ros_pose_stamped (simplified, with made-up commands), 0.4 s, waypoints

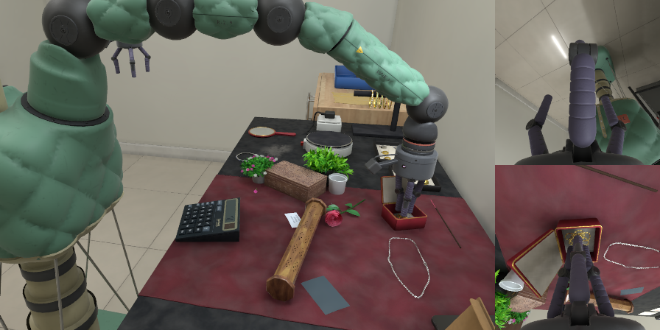R 161 -853 35, 0 0 -100, -65 -76 0, 13. L 544 -2 234, 0 0 -100, 0 -100 0, 102. Camera -617 -648 477, 89 19 -42, 21 -98 0
right_pose: {position: {x: 0.1610, y: -0.8534, z: 0.0353}, orientation: {x: -0.939, y: 0.344, z: 0.000, w: 0.001}}
right_gripper: {position: 0.0134}
left_pose: {position: {x: 0.5443, y: -0.0022, z: 0.2339}, orientation: {x: -1.000, y: 0.000, z: 0.001, w: 0.001}}
left_gripper: {position: 0.1020}

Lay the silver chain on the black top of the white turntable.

right_pose: {position: {x: 0.1506, y: -0.8495, z: 0.0792}, orientation: {x: -0.936, y: 0.353, z: 0.000, w: 0.000}}
right_gripper: {position: 0.0213}
left_pose: {position: {x: 0.5443, y: -0.0023, z: 0.2339}, orientation: {x: -1.000, y: 0.000, z: 0.000, w: 0.001}}
